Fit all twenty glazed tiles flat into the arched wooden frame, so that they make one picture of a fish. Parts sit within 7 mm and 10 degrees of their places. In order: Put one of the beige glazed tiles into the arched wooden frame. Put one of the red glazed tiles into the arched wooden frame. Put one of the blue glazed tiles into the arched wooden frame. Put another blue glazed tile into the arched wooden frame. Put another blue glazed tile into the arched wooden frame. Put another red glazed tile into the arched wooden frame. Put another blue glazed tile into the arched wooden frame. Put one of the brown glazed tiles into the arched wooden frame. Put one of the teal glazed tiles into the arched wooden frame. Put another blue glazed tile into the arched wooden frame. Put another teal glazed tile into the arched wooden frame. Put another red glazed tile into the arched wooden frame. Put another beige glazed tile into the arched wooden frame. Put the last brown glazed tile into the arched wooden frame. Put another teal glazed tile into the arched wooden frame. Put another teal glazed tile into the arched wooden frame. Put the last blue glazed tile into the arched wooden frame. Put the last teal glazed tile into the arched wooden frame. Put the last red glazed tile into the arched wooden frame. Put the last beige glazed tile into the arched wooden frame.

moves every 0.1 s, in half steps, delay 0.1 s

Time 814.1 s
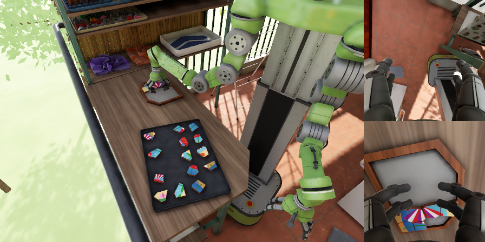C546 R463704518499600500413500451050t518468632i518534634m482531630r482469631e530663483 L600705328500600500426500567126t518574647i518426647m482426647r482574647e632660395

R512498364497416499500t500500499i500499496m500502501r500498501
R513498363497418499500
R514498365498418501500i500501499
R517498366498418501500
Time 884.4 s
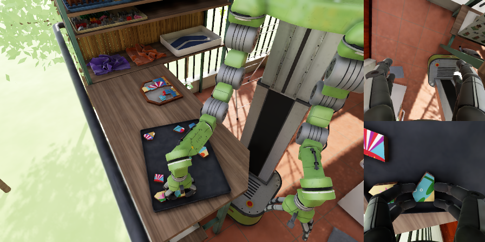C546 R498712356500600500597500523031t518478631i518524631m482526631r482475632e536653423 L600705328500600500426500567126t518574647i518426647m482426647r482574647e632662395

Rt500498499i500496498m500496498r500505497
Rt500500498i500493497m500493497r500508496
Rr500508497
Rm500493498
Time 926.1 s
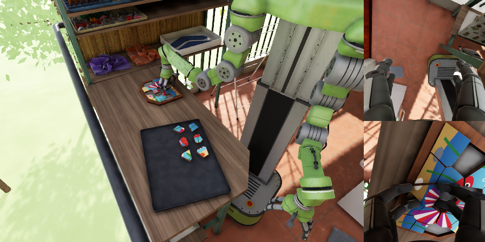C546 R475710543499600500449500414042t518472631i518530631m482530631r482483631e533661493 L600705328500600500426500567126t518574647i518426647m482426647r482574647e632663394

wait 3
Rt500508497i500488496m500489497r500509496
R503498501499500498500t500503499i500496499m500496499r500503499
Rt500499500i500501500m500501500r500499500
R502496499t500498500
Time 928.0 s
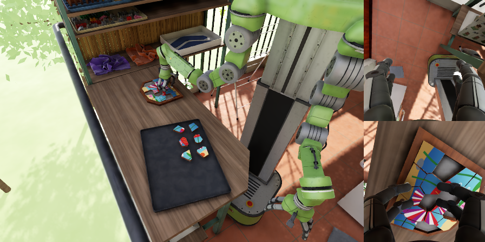C546 R474705531500600501450501414044t518470631i518530632m482529631r482471631e534662489 L600705328500600500426500567126t518574647i518426647m482426647r482574647e632663394

R491498363t500500499i500502498m500501499r500499499
R491498363498498501500t500500499i500497498m500497499r500503498
R493500362t500500499i500501500m500502500r500499500
R495500361497498499500r500499501
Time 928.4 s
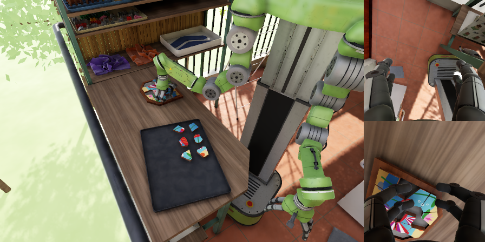C546 R472705500500600501451501413042t518470631i518528630m482528630r482472630e542665475 L600705328500600500426500567126t518574647i518426647m482426647r482574647e632663394

R495500361497498499500m500502501
R497500362
R502500362498498501500
R504500361
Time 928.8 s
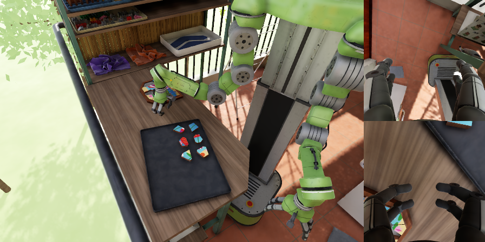C546 R472705471500600502452502412043t518470630i518529630m482530631r482471631e545667469 L600705328500600500426500567126t518574647i518426647m482426647r482574647e632663394

R504500361497498499500
R506500362497498499500
R508500361496498500500
R511498362496498502500
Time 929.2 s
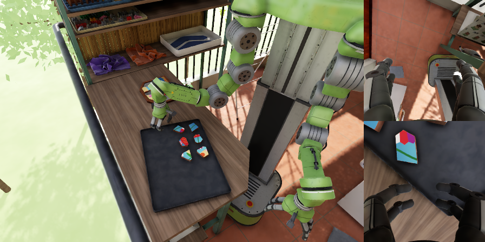C546 R474705443500600501453501412043t518470630i518529630m482530631r482471631e543668463 L600705328500600500426500567126t518574647i518426647m482426647r482574647e632663395

R513498363
R514498365497498499500
R514500372497496499500
R513498384
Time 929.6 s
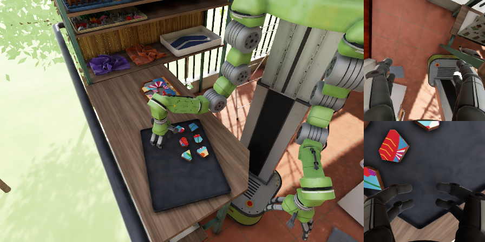C546 R476705419500600501454501411043t518470630i518529630m482530631r482471631e540667456 L600705328500600500426500567126t518574647i518426647m482426647r482574647e632663395

R511500402
R508498419
R507500443
R503498462
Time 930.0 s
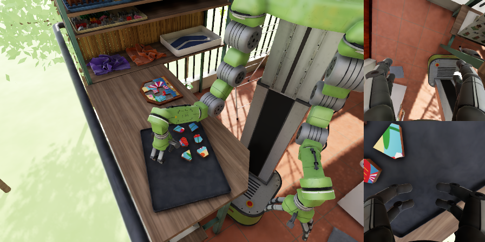C546 R479706399500600501455501411043t518470630i518529630m482530631r482471631e535665446 L600705328500600500426500567126t518574647i518426647m482426647r482574647e632663395

R503500480
R502498490
hold
hold
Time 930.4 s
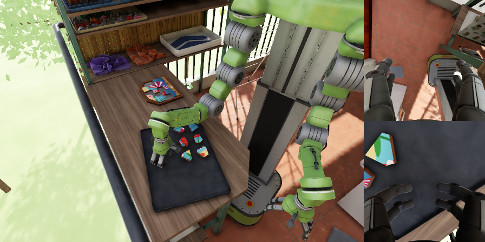C546 R479706396500600500455500411043t518470630i518529630m482530631r482471631e535665444 L600705328500600500426500567126t518574647i518426647m482426647r482574647e632663395

hold
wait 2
B493497500
B482492500
B468486500
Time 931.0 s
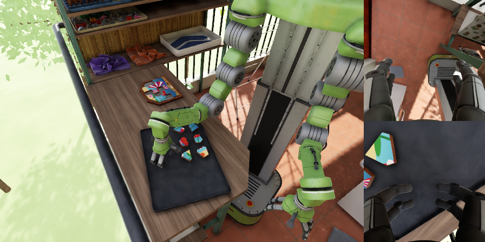C546 R480706397500600501455501411043t518470630i518529630m482530631r482471631e536665447 L600706329500600501426500567126t518574647i518426647m482426647r482574647e633663398

B456481500
B447477500
B442475500
B440474500
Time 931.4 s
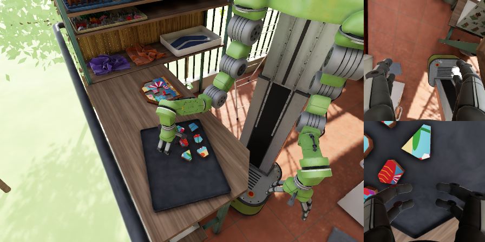C546 R487706420500600500455500411043t518470630i518529630m482530631r482471631e543665468 L608705352500600500426500567126t518574647i518426647m482426647r482574647e640663419

B442475500
B447477500
B455480499
B465484499
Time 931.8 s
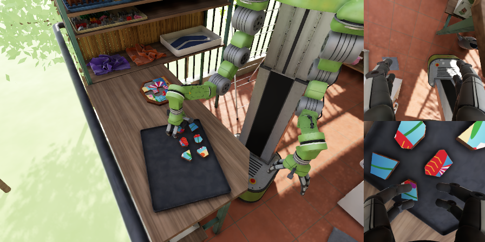C546 R495706443500600500455500411043t518470630i518529630m482530631r482471631e551665491 L616705375500600500426500567126t518574647i518426647m482426647r482574647e648663441

B478490500
hold
hold
hold
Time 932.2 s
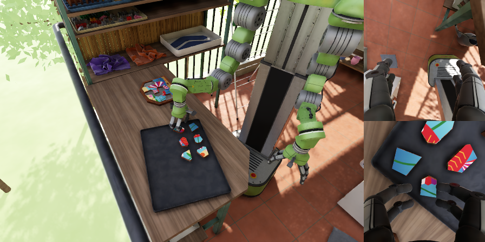C546 R497706449500600500455500411043t518470630i518529630m482530631r482471631e553665497 L618705381500600500426500567126t518574647i518426647m482426647r482574647e650663447

hold
hold
hold
hold
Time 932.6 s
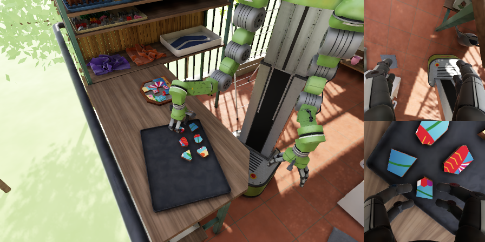C546 R497706448500600500455500411043t518470630i518529630m482530631r482471631e553665496 L617705380500600500426500567126t518574647i518426647m482426647r482574647e650663447

hold
hold
hold
Re496514496 Le498508496
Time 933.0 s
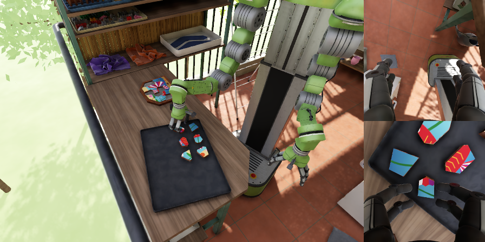C546 R497706448500600500455500411043t518470630i518529630m482530631r482471631e553665497 L617705380500600500426500567126t518574647i518426647m482426647r482574647e650663447

R499502503
R496506502
R495504498
R497508499
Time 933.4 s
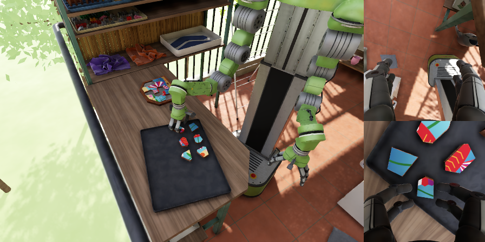C546 R496707448500600500455500411043t518470630i518529630m482530631r482471631e552667496 L617705380500600500426500567126t518574647i518426647m482426647r482574647e650664447

hold
hold
hold
hold
hold
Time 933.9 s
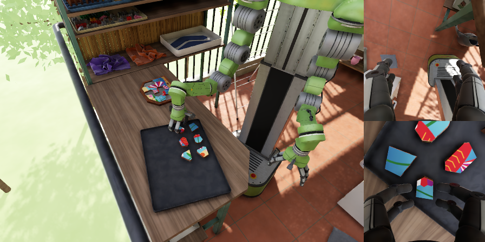C546 R496708448500600500455500411043t518470630i518529630m482530631r482471631e552667496 L617705380500600500426500567126t518574647i518426647m482426647r482574647e650664447

R501504502
R503510501498498501500
R503514501
R501516502
R501514502
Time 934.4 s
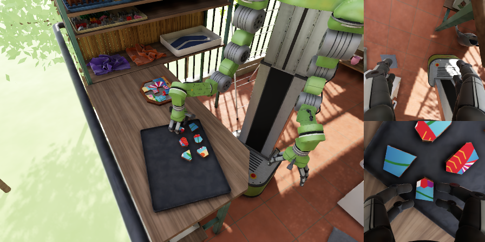C546 R496710448500600500456500410043t518470630i518529630m482530631r482471631e552668497 L617705380500600500426500567126t518574647i518426647m482426647r482574647e650664447

R501510502t500503501i500498501m500497500r500503500
Rt500506501i500496501m500495500r500505500
Ri500495500m500495500r500505500
Ri500495500m500495500r500505500
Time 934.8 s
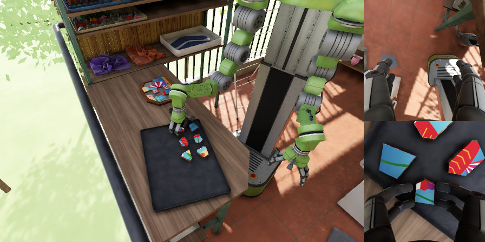C546 R496712448500600500456500410036t518475631i518527631m482527631r482474631e553668497 L617705380500600500426500567126t518574647i518426647m482426647r482574647e650664447

Rt500502500i500495500m500495500r500505500
Ri500498500m500500499r500500499
Rt500502499i500500499m500500499r500500499
Rt500503499i500500499
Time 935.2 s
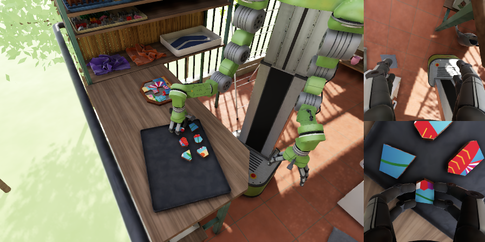C546 R496712448500600499456499410031t518477631i518524631m482525631r482475631e553668497 L617705380500600500426500567126t518574647i518426647m482426647r482574647e650664447

Rt500503500
Rt500498500i500499500m500499500r500501500
Rt500501499i500493498m500494498r500506498
Rt500505497i500489496m500489496r500511496
Rt500507496i500487494m500487494r500514494
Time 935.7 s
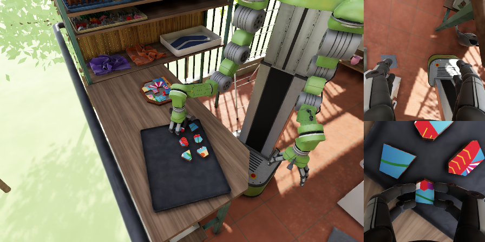C546 R496712448500600500456500410030t518478630i518524630m482525630r482475630e553668497 L617705380500600500426500567126t518574647i518426647m482426647r482574647e650664447

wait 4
R501490502
R501480502
R499470507
R493468517500502500500
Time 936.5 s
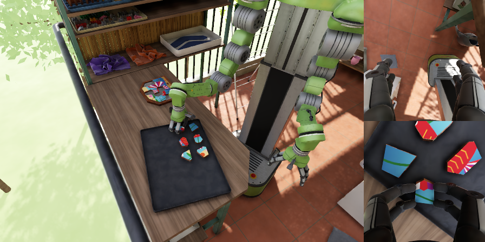C546 R496709448500600499456499410030t518478630i518524630m482525630r482475630e552667497 L617705380500600500426500567126t518574647i518426647m482426647r482574647e650664447

R482472545500504500500
R467478573500506500500
R456484599500510500500
R447492617500512500500
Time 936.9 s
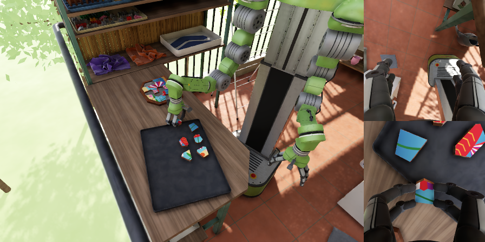C546 R491704458500600499453499412030t518478630i518524630m482525630r482475630e551667500 L617705380500600500426500567126t518574647i518426647m482426647r482574647e650664447

R444498625502512499500
R444498627503512501500
R443498626503512501500
R444500625501512502500
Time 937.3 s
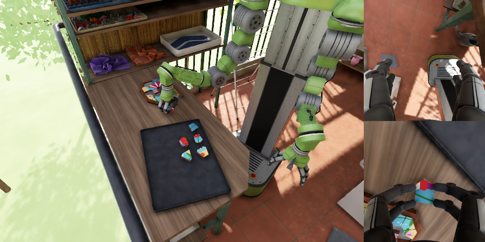C546 R477704487500600499444499417030t518478630i518524630m482525630r482475630e547666510 L617705380500600500426500567126t518574647i518426647m482426647r482574647e650664447

R444500625500512500500
R445498626501512502500
R444496627503512501500
R444498625503512501500
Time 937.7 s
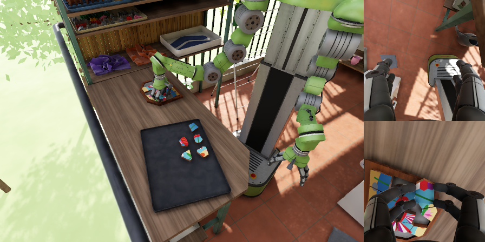C546 R465704512500600499438499422030t518478630i518524630m482525630r482475630e539664518 L617705380500600500426500567126t518574647i518426647m482426647r482574647e650664447

R444498623501512502500
R447498621501512502500
R449498616501510502500
R454500604501510502500
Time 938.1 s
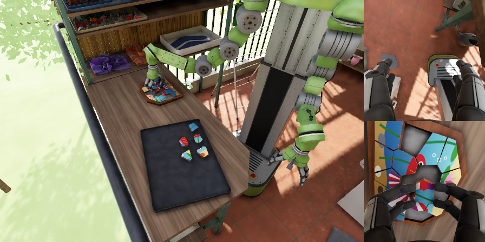C546 R454704537500600499431499427030t518478630i518524630m482525630r482475630e528657527 L617705380500600500426500567126t518574647i518426647m482426647r482574647e650664447

R461504587501510502500
R468506570503508501500
R478506549
R485506532501502502500
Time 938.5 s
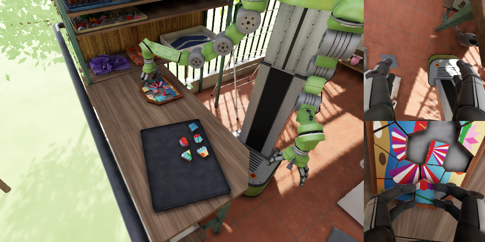C546 R447706551501600499428500431030t518478630i518524630m482525630r482475630e522652534 L617705380500600500426500567126t518574647i518426647m482426647r482574647e650664447

R493506517501502502500
R497502508
hold
hold
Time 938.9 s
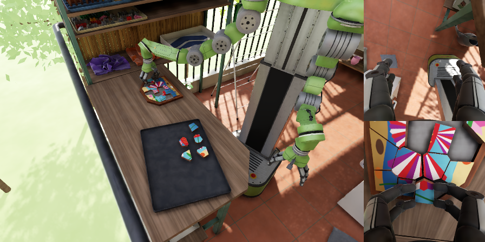C546 R445707555500600500427500431030t518478630i518524630m482525630r482475630e520649536 L617705380500600500426500567126t518574647i518426647m482426647r482574647e650664447

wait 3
R503498501500502500500
R505500502500506500500
R505502502500506500500
R504506500
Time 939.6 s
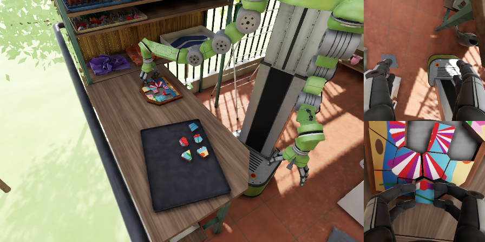C546 R445708555500600500425500433030t518478630i518524630m482525630r482475630e520650536 L617705380500600500426500567126t518574647i518426647m482426647r482574647e650664447

R503508501
R502508499
R503508501
R504506500
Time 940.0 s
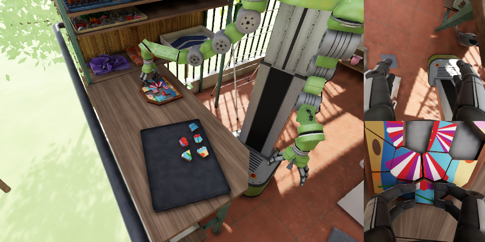C546 R445709555500600500425500434030t518478630i518524630m482525630r482475630e520650536 L617705380500600500426500567126t518574647i518426647m482426647r482574647e650664447

R505504502
hold
hold
hold
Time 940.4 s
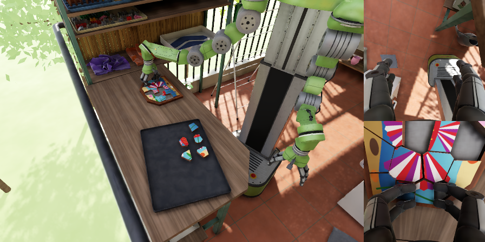C546 R446711555500600500425500434030t518478630i518524630m482525630r482475630e520650536 L617705380500600500426500567126t518574647i518426647m482426647r482574647e650664447

Rt500504499i500493498m500493498r500507498
R503496501t500500501i500499500m500499500r500501500
R503490501t500499500i500501500m500501500r500499500
R504484498501500502500t500498500i500502500m500502500r500498500
R506478495501498502500t500497500i500503500m500503500r500497500
R512478483500492500500t500497500m500502500r500498500
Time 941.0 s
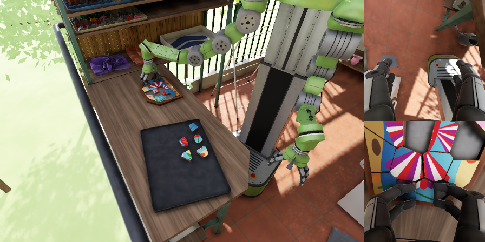C546 R446709555499600500425500434032t518476631i518525631m482526630r482474631e521651536 L617705380500600500426500567126t518574647i518426647m482426647r482574647e650664447

R527480460500480500500t500494500i500505500m500503500r500497500
R542484432500466500500m500503500
R556490407500452500500
R565494389500444500500
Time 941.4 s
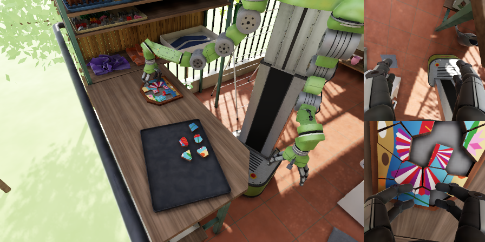C546 R450706547499600500434500425041t518471631i518529631m482529631r482471631e526655532 L617705380500600500426500567126t518574647i518426647m482426647r482574647e650664447

R570498382499440498500
R572498381499438498500
R570500382499438498500
R572502381499438498500
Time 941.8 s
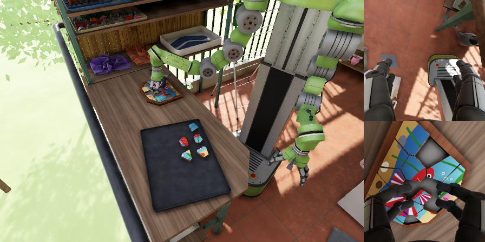C546 R465705522499600500475500403044t518470631i518530631m482530631r482470631e542664520 L617705380500600500426500567126t518574647i518426647m482426647r482574647e650664447

R572500381499438498500
R572500381499438498500
R571500379500438500500
R571500379499438498500
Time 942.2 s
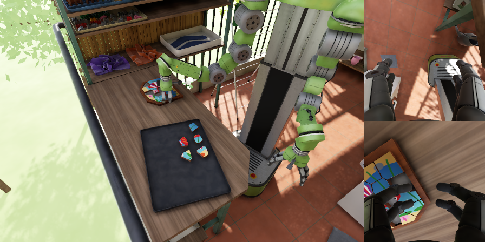C546 R478705501499600500513500401044t518470631i518530631m482530631r482470631e550667515 L617705380500600500426500567126t518574647i518426647m482426647r482574647e650664447

R570500382499438498500
R570500382499438498500
R570500382499438498500
R570498382499438498500
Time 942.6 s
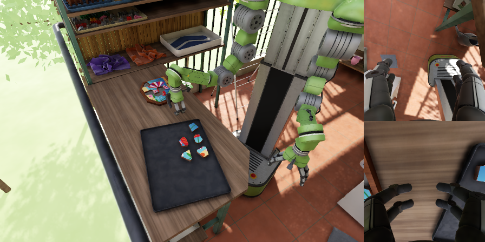C546 R494705473499600501558501418044t518470631i518530631m482530631r482470631e559667508 L617705380500600500426500567126t518574647i518426647m482426647r482574647e650664447

R571500383499438498500
R569500384498440501500
R564502391497444499500
R559502400499448498500
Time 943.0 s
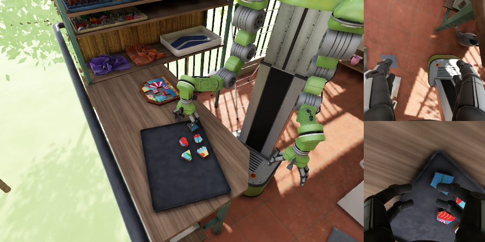C546 R506705453499600501584501445044t518470631i518530631m482530631r482470631e561666502 L617705380500600500426500567126t518574647i518426647m482426647r482574647e650664447

R550504417499456498500
R540506433498464501500
R529508452497474499500
R521508467497482499500
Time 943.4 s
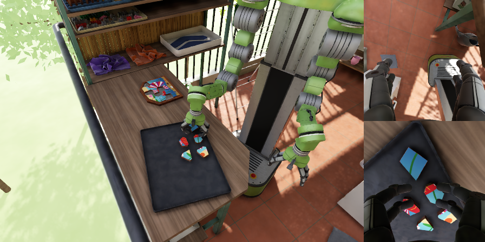C546 R518707434499600501597501477044t518470631i518530631m482530631r482470631e561665493 L617705380500600500426500567126t518574647i518426647m482426647r482574647e650664447

R512506483497490499500
R505504493
R502500499500498500500
hold
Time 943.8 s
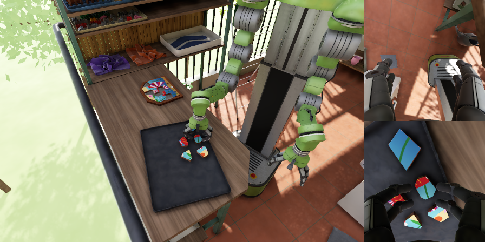C546 R520708430499600500599500483044t518470631i518530631m482530631r482470631e561665492 L617705380500600500426500567126t518574647i518426647m482426647r482574647e650664447

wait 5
R499500503
hold
hold
hold
R502504504
